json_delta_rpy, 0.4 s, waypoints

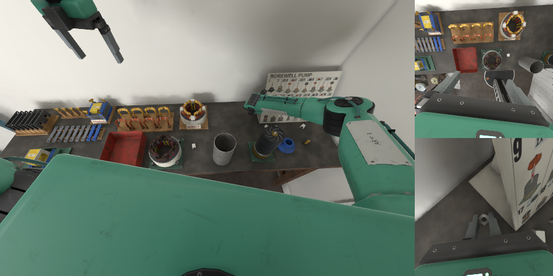R 780 -175 40, 48 -18 -86, -34 -94 1, 21. L 461 386 524, 0 0 -100, 0 -100 0, 110. Base. Camera 123 14 746, 49 9 -87, 18 -98 0

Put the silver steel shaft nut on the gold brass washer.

{"right": {"position": {"x": -112.0, "y": -25.1, "z": 117.1}, "rotation": {"roll": 0.1, "pitch": 0.0, "yaw": 15.1}, "grip": 0.10}, "left": {"position": {"x": -1.0, "y": -0.8, "z": 0.8}, "rotation": {"roll": 0.1, "pitch": -0.1, "yaw": 0.0}}, "base": {"forward": 0.0, "left": -0.2, "turn_left": 0.0}}
